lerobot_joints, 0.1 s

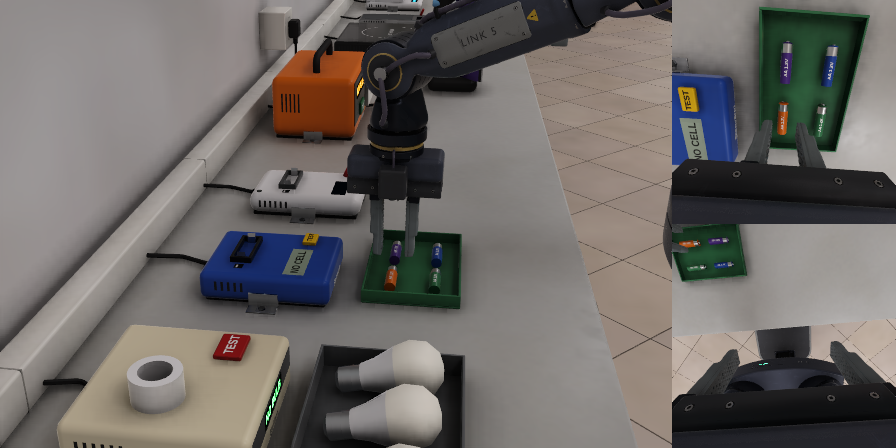R joints -47 19 -9 86 -13 88 40, 375 -34 286, 0 0 -100, 0 -100 0, 110. L joints 2 45 11 76 -31 65 -70, 568 189 57, 0 0 -100, -100 2 0, 28. Torso joints 541. Camera 504 1095 492, 14 -90 -41, -99 -15 0
{"right_j1.pos": -47.1, "right_j2.pos": 19.0, "right_j3.pos": -9.0, "right_j4.pos": 85.8, "right_j5.pos": -12.7, "right_j6.pos": 88.2, "right_j7.pos": 40.0, "right_grip.pos": 100, "left_j1.pos": 1.7, "left_j2.pos": 45.4, "left_j3.pos": 11.2, "left_j4.pos": 75.7, "left_j5.pos": -31.1, "left_j6.pos": 65.1, "left_j7.pos": -70.3, "left_grip.pos": 25, "t1.pos": 540.7}

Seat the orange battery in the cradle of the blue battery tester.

{"right_j1.pos": -47.1, "right_j2.pos": 19.0, "right_j3.pos": -9.0, "right_j4.pos": 85.8, "right_j5.pos": -12.7, "right_j6.pos": 88.2, "right_j7.pos": 40.0, "right_grip.pos": 100, "left_j1.pos": 2.3, "left_j2.pos": 47.2, "left_j3.pos": 10.4, "left_j4.pos": 76.7, "left_j5.pos": -31.7, "left_j6.pos": 62.0, "left_j7.pos": -69.0, "left_grip.pos": 25, "t1.pos": 540.7}
